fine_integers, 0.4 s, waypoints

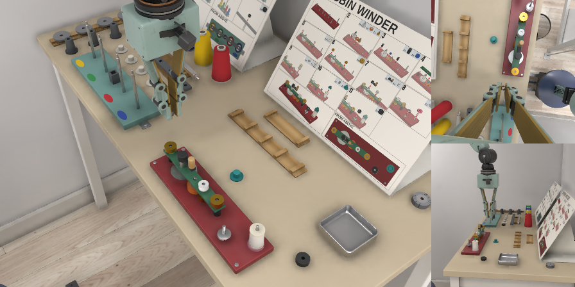R 704 -147 937, 1 1 -100, -100 0 -1, 11. Camera 358 -846 1602, 39 59 -71, 83 -56 -1
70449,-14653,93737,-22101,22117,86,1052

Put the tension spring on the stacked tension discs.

67642,-29178,95443,-22185,22229,-59,9
